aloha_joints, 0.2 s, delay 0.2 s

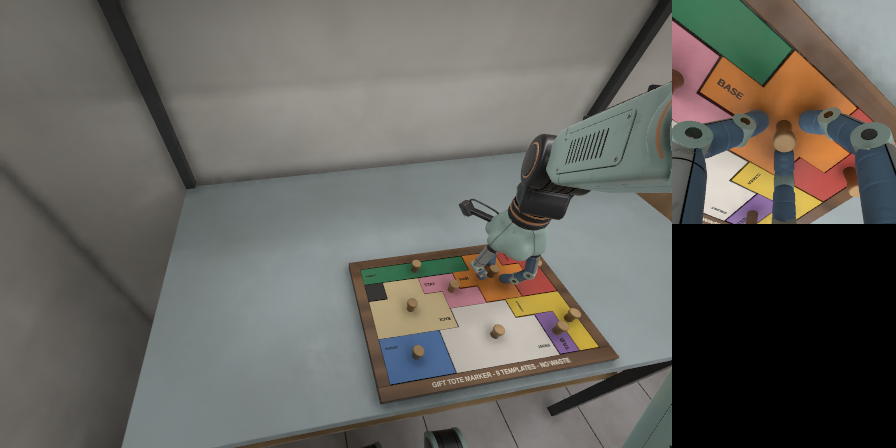R joints 25 3 116 6 49 52, 364 -163 31, 1 -2 -100, 17 -99 2, 29, tips 0 -23 147, 19 11 147, -20 11 147. Torso joints 83. Base. Camera 81 196 528, 67 -12 -73, -17 -99 0
[0.429, 0.048, 2.017, 0.100, 0.856, 0.916, 0.20, 0.000, -0.023, 0.147, 0.019, 0.011, 0.147, -0.020, 0.011, 0.147, 0.083, 0.000, 0.000, 0.000]

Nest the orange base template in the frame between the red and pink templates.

[0.449, -0.109, 2.057, 0.113, 0.879, 0.900, 0.43, 0.000, -0.038, 0.147, 0.033, 0.019, 0.146, -0.034, 0.019, 0.147, 0.083, 0.000, 0.000, 0.000]
